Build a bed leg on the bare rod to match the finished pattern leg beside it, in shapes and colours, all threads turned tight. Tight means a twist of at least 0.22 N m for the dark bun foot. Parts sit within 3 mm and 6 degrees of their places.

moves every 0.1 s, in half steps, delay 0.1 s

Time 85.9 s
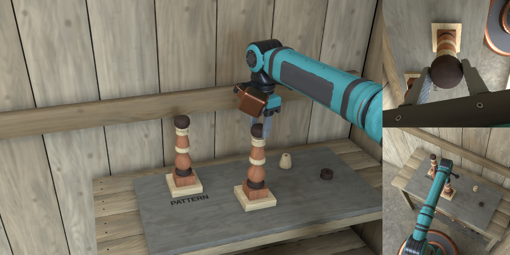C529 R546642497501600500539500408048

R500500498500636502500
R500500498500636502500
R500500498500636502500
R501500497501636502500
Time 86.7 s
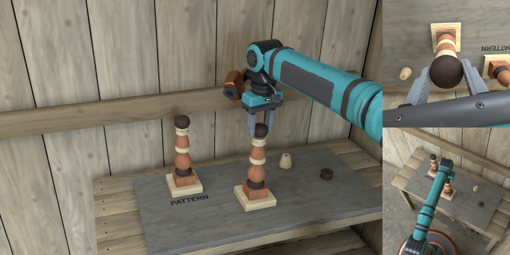C529 R546642497500600500406500466048

R500500498502636500500
R500500498500636500500
R501500498500636500500
R501500497500636500500
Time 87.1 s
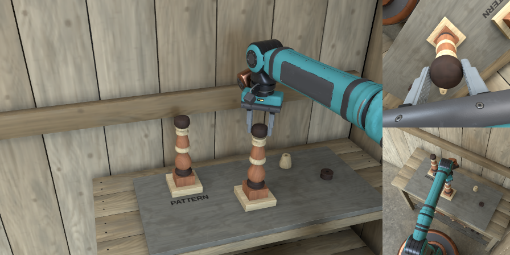C529 R546642497500600500411500545048

R502500499501636502500
R501500498500636500500
R501500498500634500500
R501500498500634500500
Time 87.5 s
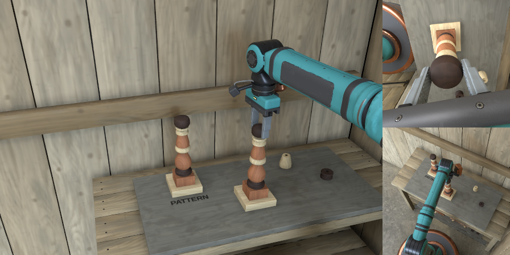C529 R546642497500600500471500596048

R500500498500636500500
R500500498500636500500
R501500497500628500500
R501498497500590500500
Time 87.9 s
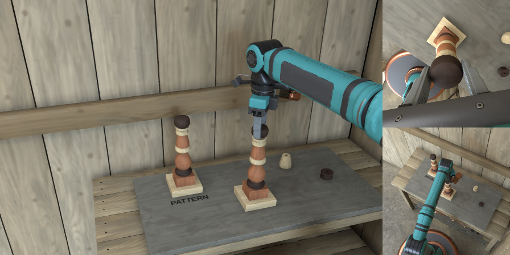C529 R546642497500600500550500587048

hold
R501498498500514500500
hold
hold
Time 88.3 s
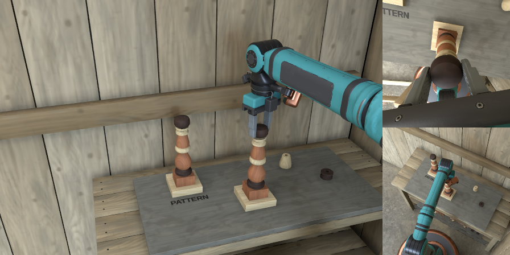C529 R546642497500600500579500561048

R501500496500456500515
R501500496500414500500
R500498497500380500500
R502496499500372500500
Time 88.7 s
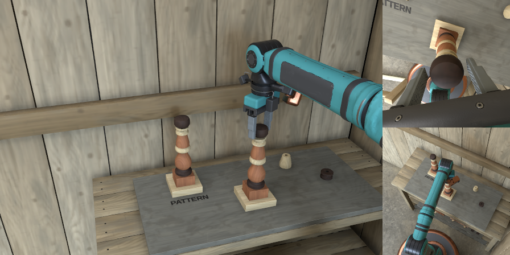C529 R546643497500600500565500576063

R502498499501370502500
R501498497503370501500
R502498498502370500500
R500496496502370500500
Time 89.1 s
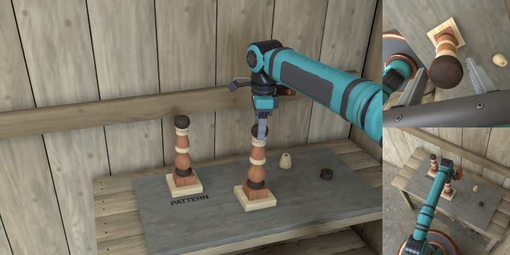C529 R546643497500600500494500600063

R501498498500370500500
R501498498500370500500
R501498498500370500500
R501498499500370500500
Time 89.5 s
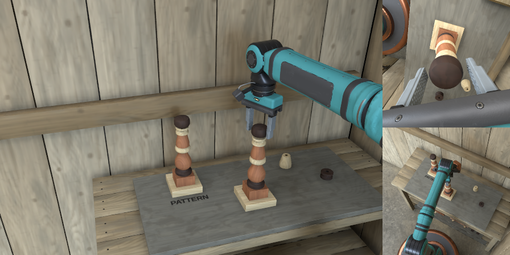C529 R546642497500600500425500567063

R501498497500370500500
R501498497501370502500
R502498498500370502500
R502496498500370500500
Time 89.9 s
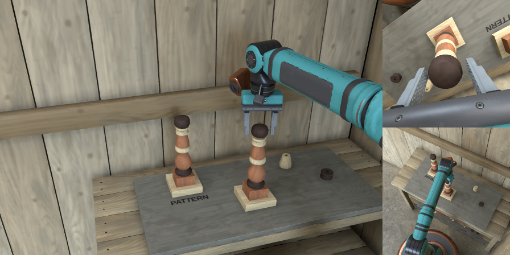C529 R546643497500600500400500495063

R502498499500370500500
R501498498500370500500
R502498497500370500500
R500498497500370500500
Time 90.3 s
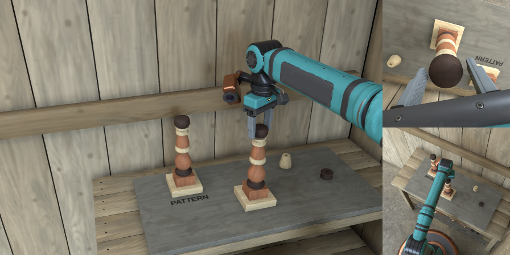C529 R546643497500600500433500426063

R501498497500370500500
R501498497500370500500
R502498498500370500500
R500496498500370500500
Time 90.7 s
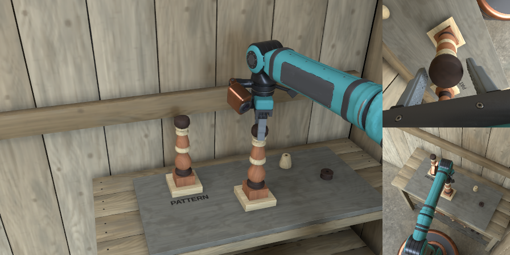C529 R546643497500600501505501400063

R500498498499370498500
R501498498499378497500
R501498498498414499500
R501496499500462500473
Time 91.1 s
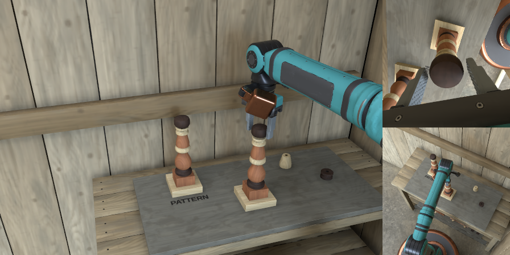C529 R546643497500600500573500432063

R500498497500530500500
R501498497500584500500
R500498497500618500500
R501498499500628500500
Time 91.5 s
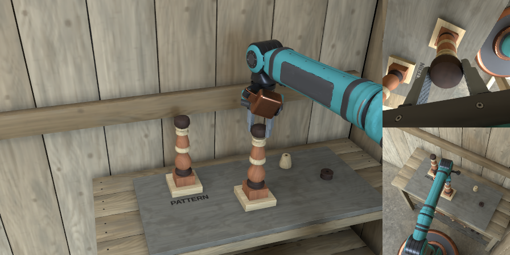C529 R546642497500600500572500431048

R501498498500630500500
R502498496500630500500
R501498496500630500500
R502498496500630502500
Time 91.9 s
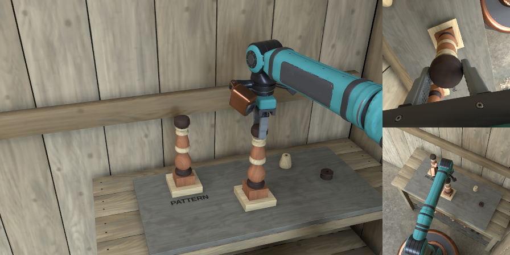C529 R546642497500600500503500400048

R502498498500630502500
R501498497501630502500
R501498497500630500500
R500498497500630500500
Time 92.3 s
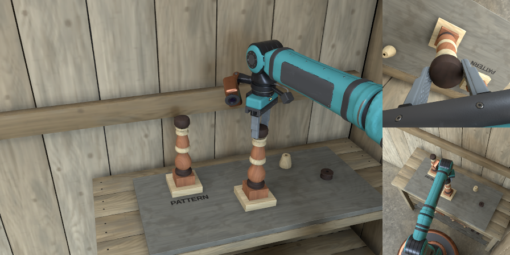C529 R546643497500600500432500427048

R500498497500630500500
R499498497501630503500
R500498498500630502500
R500498498500630502500
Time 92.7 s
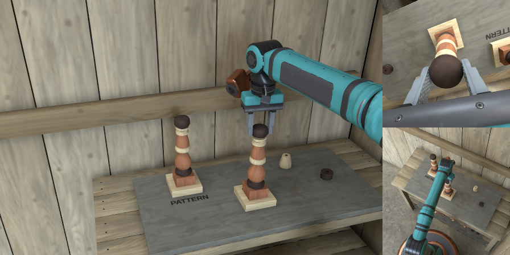C529 R546643497501600500400501496048

R500498498500630502500
R499498498501630502500
R501498497501630502500
R500498497501630501500
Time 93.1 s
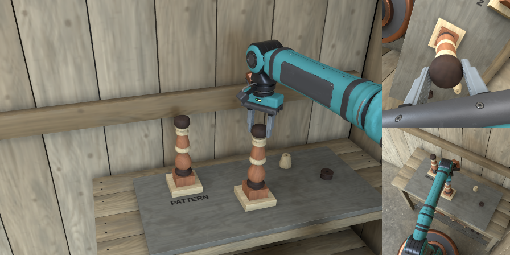C529 R546643497500600500426500567048

R500498497502630501500
R499498497500630500500
R500498498500630500500
R500498498500630500500
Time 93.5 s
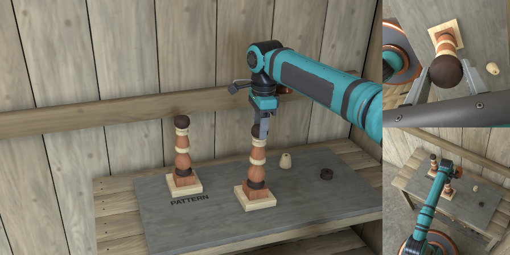C529 R546643496500600500495500600048

R500498498500630500500
R499498498500624500500
R501498497500588500500
R502498499
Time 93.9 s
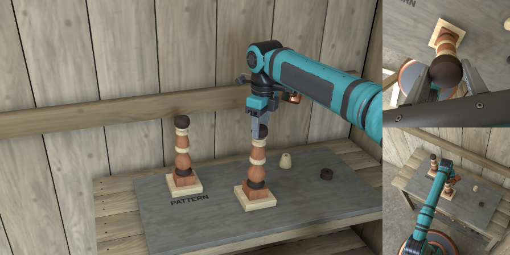C529 R546643497500600500566500575048

hold
R501498498500502500500
hold
hold
R501498498500456500515
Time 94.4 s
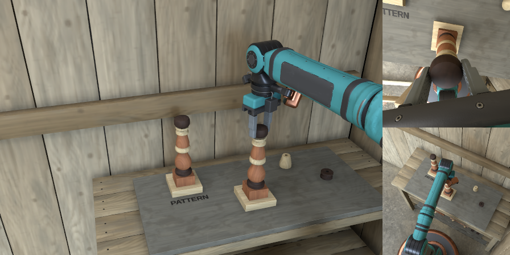C529 R546643497500600500580500561048

R501498498500414500500
R501498498500380500500
R500498497502372499500
R501498497502370499500
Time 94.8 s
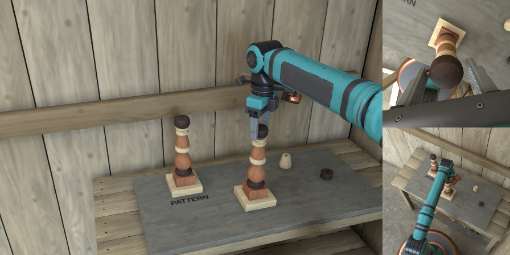C529 R546643497500600500550500587063

R501498497502370499500
R502498498500370500500
R502498498500370502500
R501498498499370502500
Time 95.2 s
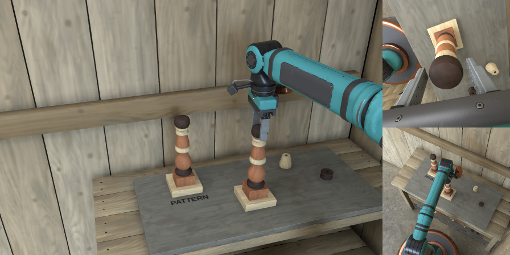C529 R546643497501600500475500597063

R501498498500370500500
R501496496502370501500
R500496497501370501500
R501496497501370502500
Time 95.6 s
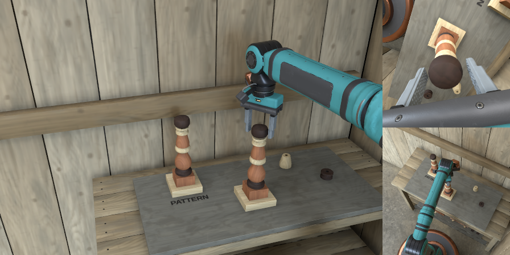C529 R546643497500600500414500551063

R501498497500370500500
R502498498500370500500
R502498498500370500500
R502498499500370500500
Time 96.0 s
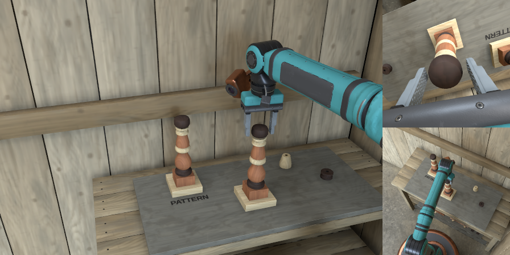C529 R546643497500600500403500475063

R501498498500370500500
R501498498500370500500
R500498497500370500500
R501498497500370500500
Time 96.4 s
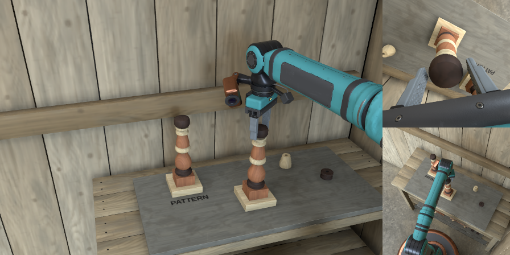C529 R546643497500600500449500414063

R501498497500370500500
R502498498500370500500
R502498498500370500500
R500498498500370500500
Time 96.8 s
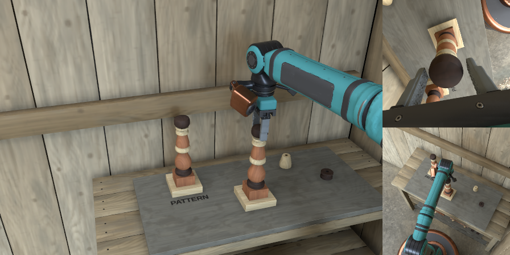C529 R546643497500600501524501403063

R501498498499378497500
R501498498500414497500
R501498499499462499473
R500496497500530500500
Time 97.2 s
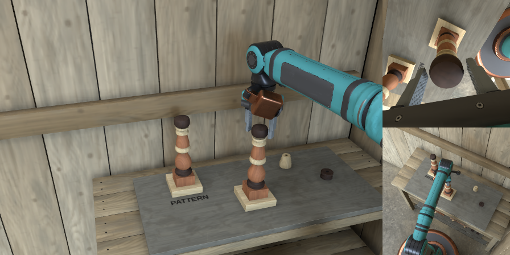C529 R546643497500600500582500442063

R501496497500584500500
R500498497500618500500
R500498497500628500500
R501498498502630501500
